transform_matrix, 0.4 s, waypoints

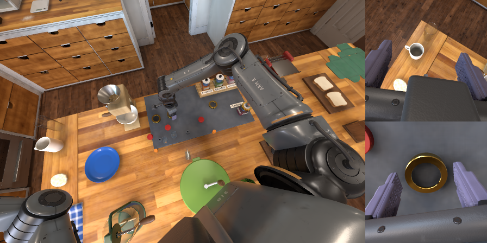R 519 -196 952, 0 0 -100, 98 -19 0, 74. L 685 472 1423, 71 0 -70, 0 -100 0, 94. Base. Head -39 69. Camera 203 -35 1687, 28 -23 -93, -63 -77 0
right matrix: 0.191 0.982 -0.003 0.519 0.982 -0.191 -0.001 -0.196 -0.002 -0.003 -1.000 0.952; gripper: 0.074
left matrix: 0.705 0.002 0.709 0.685 0.001 -1.000 0.002 0.472 0.709 -0.001 -0.705 1.423; gripper: 0.094
base: 0.000 0.000 0.000
head: -0.686 1.200

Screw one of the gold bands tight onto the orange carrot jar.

right matrix: 0.193 0.981 -0.001 0.519 0.981 -0.193 -0.002 -0.196 -0.002 0.000 -1.000 0.941
